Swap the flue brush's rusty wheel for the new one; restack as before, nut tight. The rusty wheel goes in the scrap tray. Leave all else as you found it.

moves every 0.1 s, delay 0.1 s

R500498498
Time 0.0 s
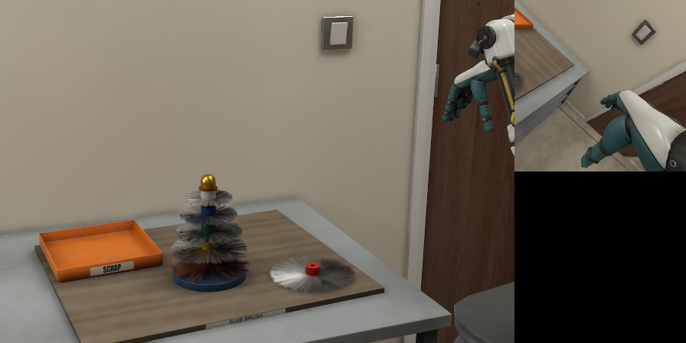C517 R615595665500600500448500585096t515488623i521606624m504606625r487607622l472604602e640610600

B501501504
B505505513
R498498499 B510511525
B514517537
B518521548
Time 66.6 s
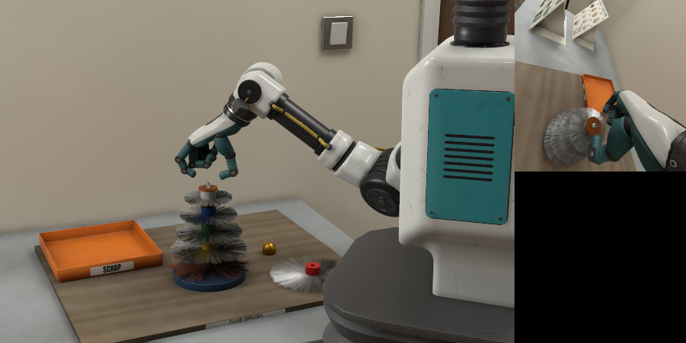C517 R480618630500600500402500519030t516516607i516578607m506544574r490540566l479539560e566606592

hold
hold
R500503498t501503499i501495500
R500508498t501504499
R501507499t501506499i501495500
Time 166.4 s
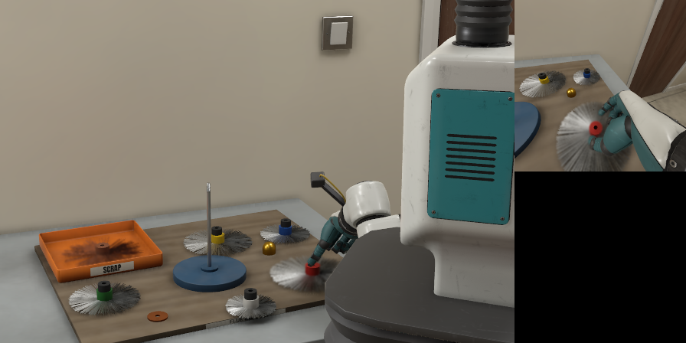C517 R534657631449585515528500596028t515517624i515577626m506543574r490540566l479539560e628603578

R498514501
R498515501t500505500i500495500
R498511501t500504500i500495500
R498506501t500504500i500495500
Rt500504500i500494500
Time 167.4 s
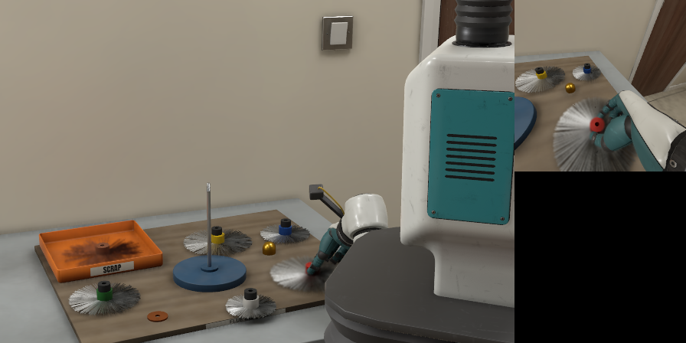C517 R534664632449585515528500596014t515525624i515566625m506544574r490540565l479539559e626609573

Rt500510498m500500497r500500497l501500497
Rm500500497r500500497
R499492499m500500497r500500497l501501498
R498481499m500500497r500500497l500500498
R493470494500497500500
R485464486500493500500m500500497r500501497l500500498
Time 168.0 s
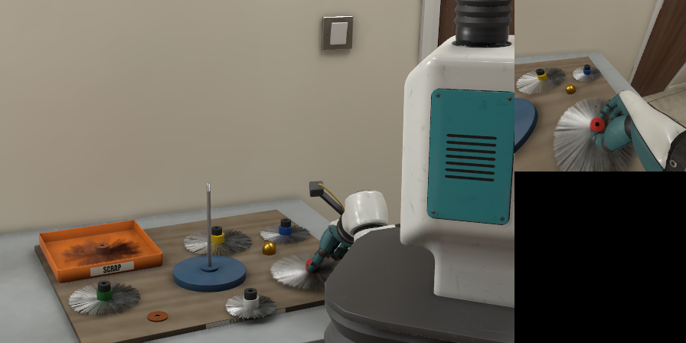C517 R534661632449585515528500596014t515526624i515566625m506544568r490540560l479540555e627607575

R477462479500489500500
R471461474500486500500m500500497l500501498
R468460472500485500500
R467459471500485500500m500501498r499501499l500501499
R468459471500485500500
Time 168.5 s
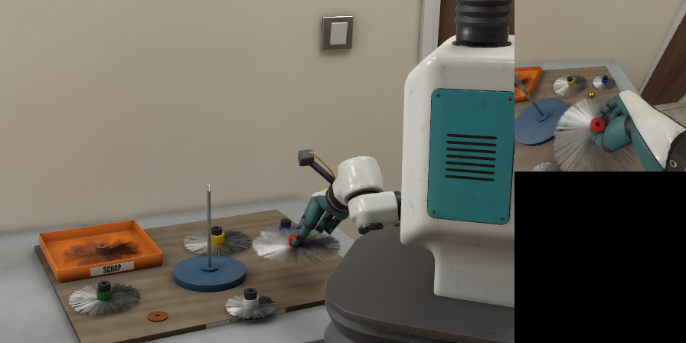C517 R523642621447585505509500600014t515526624i515566625m506544564r491541557l479540552e626600584

R468460471500484500500
R466459474500483500500r500502499l500501499
R463458480500483500500
R460458492500482500500
R459460506500482500500
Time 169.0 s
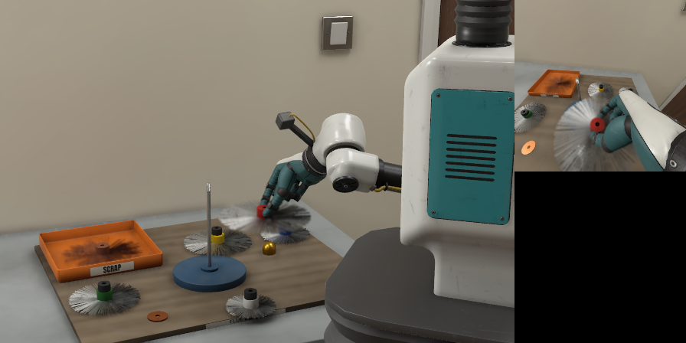C517 R507622608448585491482500598014t515526624i515566625m506545563r490543556l478542551e613609584

R461464521500483500500
R464469533500484500500
R467475540500486500500
R471481540500488500500
R476493533500491501500
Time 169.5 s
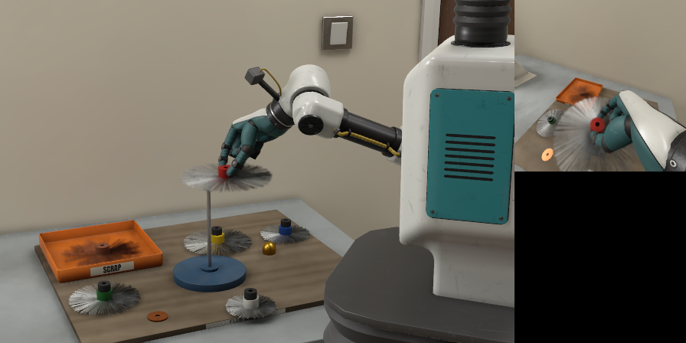C517 R489606619454585476454500589014t515526624i515566625m506545563r490543556l478542551e597598600

R483509524500493501500
R490519515
R496520507
R499514501501500500500
hold
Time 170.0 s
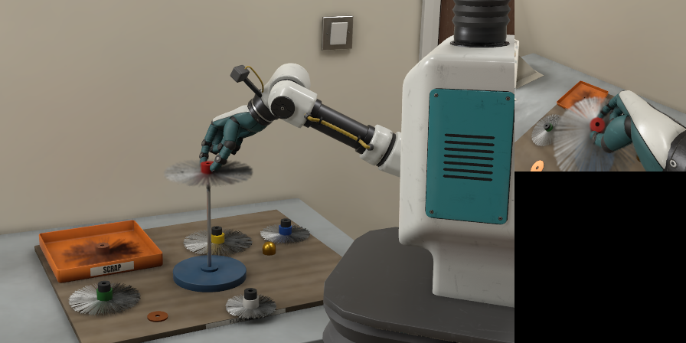C517 R481610630456585470445500583014t515526624i515566625m506545563r490543556l478542551e586602598

R501500499
hold
hold
hold
hold
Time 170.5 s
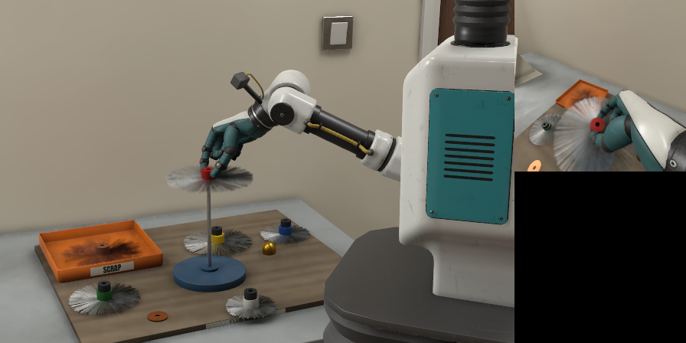C517 R481612630456585471444500583014t515526624i515566625m506545563r490543556l478542551e587603598

R500498498
hold
R501498498
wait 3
R499499498
R498500498
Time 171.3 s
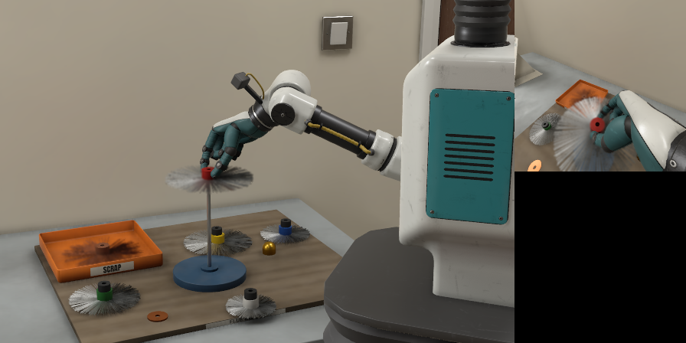C517 R481612630456585471444500583014t515526624i515566625m506545563r490543556l478542551e587603598

R499502498
R500502499
R500503499
R500502499
R500501498
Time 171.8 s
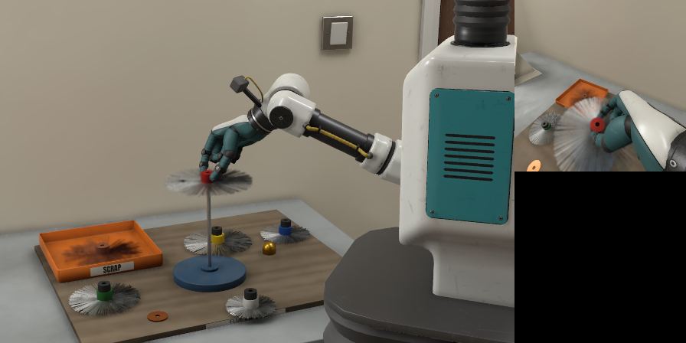C517 R481614630456585471444500583014t515526624i515566625m506545563r490543556l478542551e586604597

hold
hold
hold
R500509499
R500521499
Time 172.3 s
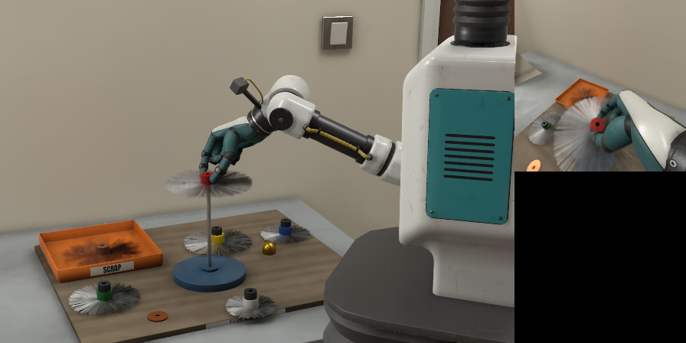C517 R481615630456585471444500583014t515526624i515566625m506545563r490543556l478542551e586604596

R501534499
R500542499
R500547499
R500547499
R501547499
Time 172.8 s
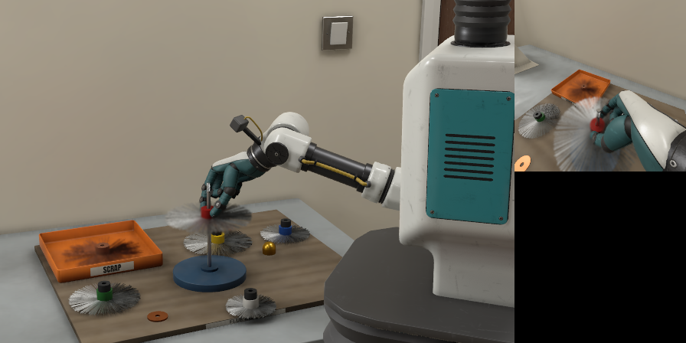C517 R481635630456585471444500583014t515526624i515566625m506545563r490543556l478542551e586612589

R501546498
R501539498
R500532499
R500521499
R500513499
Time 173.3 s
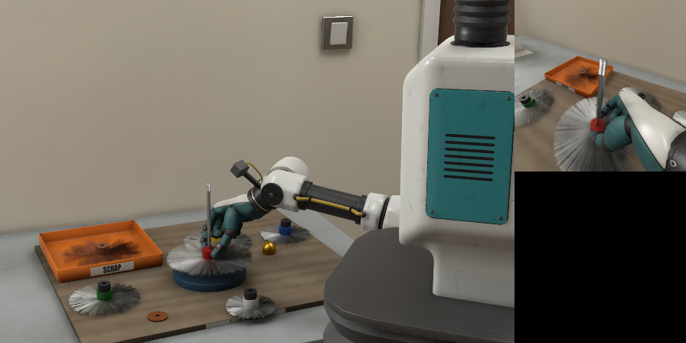C517 R481655630456585471444500583014t515526624i515566625m506545563r490543556l478542551e584619580

R501505499500500500500
R500501499
hold
R500498499
hold
Rt500505499i501495499
R500497499t500501500i500499500
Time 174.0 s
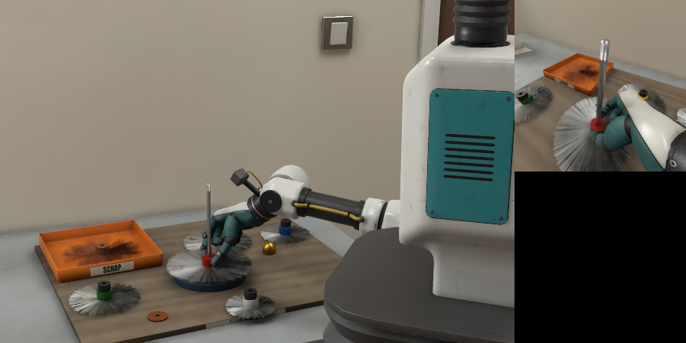C517 R481658630456585470444500583014t515526624i515566625m506545563r490543556l478542551e583620579

Rt500498500i500502500
R500496499t500496500i500504500
R501492500t500493500i500507500m500499503r500499502l500499501
R503484501t500495500m500500506r500496504l501497503
R511481506m500500506r500499505l500499504
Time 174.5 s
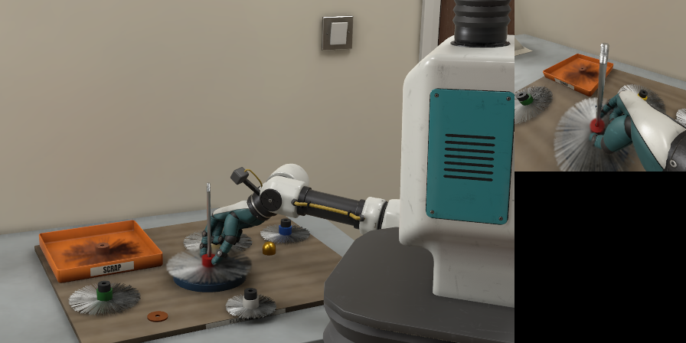C517 R481657630456585471444500583021t515522624i515570625m506544564r490543556l478542551e584619579

R522482513m500500506r500499503l500499503
R526487524500501500500m500499505r500501504l501499505
R520490534500502500500
R508494542500504500500m500500502r500501503l501500504
R496497549500506500500r500500502
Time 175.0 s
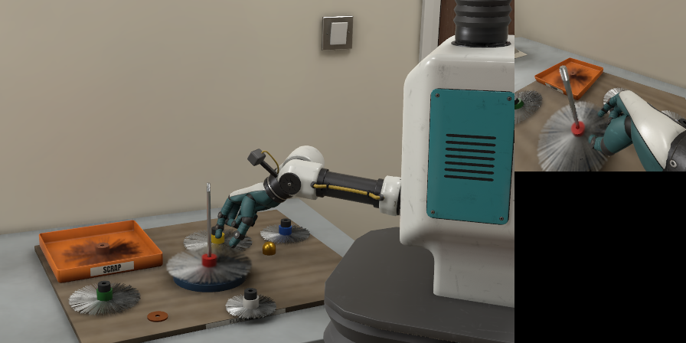C517 R490650640456585471445500584025t515519624i515574625m506543573r490541563l479539558e593611589

R488499554500508500500
R485500555500508500500r500499501
R486501551501507500500
R488501543501506500500r500499501
R492504530501505500500
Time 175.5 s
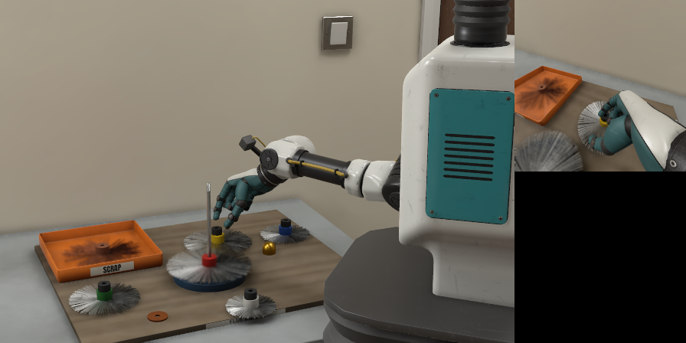C517 R485650666452585476455500589025t515519624i515574625m506544574r490541565l479539560e572606594

R495509515
R499509505
R500504499
hold
hold
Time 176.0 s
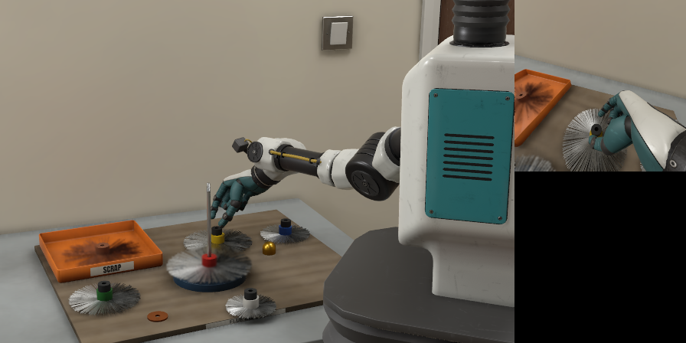C517 R482654675451585478459500591025t515519624i515574625m506544574r490540566l479539560e559600596

hold
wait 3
R502497499
hold
hold
hold
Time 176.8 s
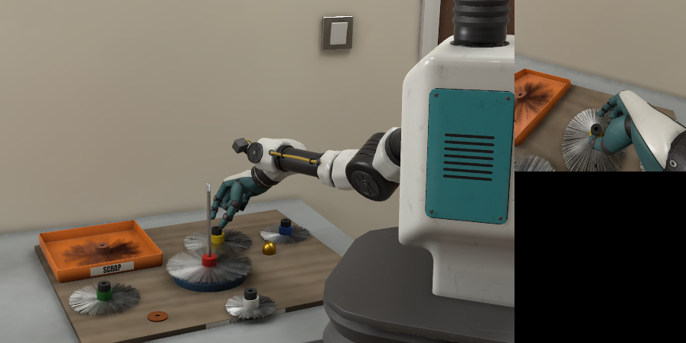C517 R483654676451585478459500591025t515519624i515574625m506544574r490540566l479539560e559600596

R500505497t500505500i500495500
R500512497
R500514497t500505500i500495500
R500509498t500504500i500494500
R501504498t500504500
